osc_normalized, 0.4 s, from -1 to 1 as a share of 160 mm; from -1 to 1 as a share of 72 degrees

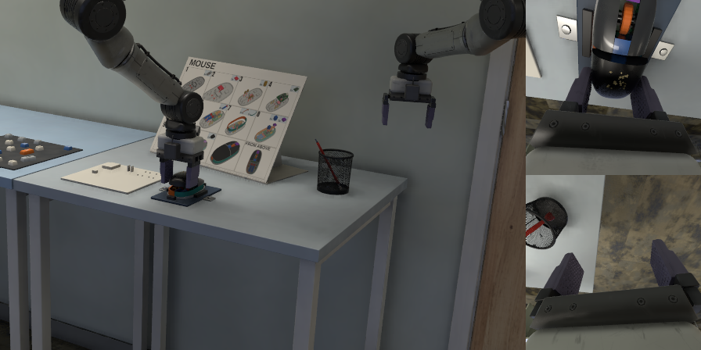R 54 -265 197, 0 0 -100, -43 -90 0, 94. L 141 273 49, 0 0 -100, -71 -70 0, 55. Base. Camera -1479 734 542, 89 -37 -27, -36 -93 6

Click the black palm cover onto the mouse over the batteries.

[0.000, 0.000, 0.000, 0.000, 0.000, 0.000, -1.00, 0.005, -0.003, -0.073, 0.000, 0.000, 0.000, 0.04, 0.000, 0.000, 0.000]
